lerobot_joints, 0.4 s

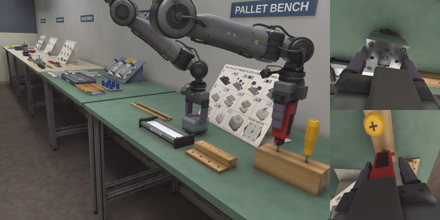R joints 2 -2 20 83 17 -84 48, 403 -388 168, 0 0 -100, -100 -9 0, 64. L joints 19 -9 -38 40 -9 -60 47, 404 -13 65, 0 0 -100, 0 -100 0, 80. Torso joints 761. Base. Camera -308 -766 408, 56 77 -29, 81 -58 4
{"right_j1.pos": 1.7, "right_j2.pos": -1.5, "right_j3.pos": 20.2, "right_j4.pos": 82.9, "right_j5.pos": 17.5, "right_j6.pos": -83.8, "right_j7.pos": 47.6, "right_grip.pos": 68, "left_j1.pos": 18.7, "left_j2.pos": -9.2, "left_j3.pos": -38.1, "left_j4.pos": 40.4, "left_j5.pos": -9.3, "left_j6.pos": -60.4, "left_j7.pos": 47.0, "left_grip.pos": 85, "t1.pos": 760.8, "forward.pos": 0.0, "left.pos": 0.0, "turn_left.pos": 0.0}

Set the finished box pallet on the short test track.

{"right_j1.pos": 1.3, "right_j2.pos": -1.2, "right_j3.pos": 19.6, "right_j4.pos": 84.6, "right_j5.pos": 17.9, "right_j6.pos": -85.3, "right_j7.pos": 47.7, "right_grip.pos": 68, "left_j1.pos": 17.1, "left_j2.pos": -8.0, "left_j3.pos": -37.9, "left_j4.pos": 45.5, "left_j5.pos": -9.9, "left_j6.pos": -63.5, "left_j7.pos": 47.3, "left_grip.pos": 74, "t1.pos": 760.9, "forward.pos": 0.0, "left.pos": 0.0, "turn_left.pos": 0.0}
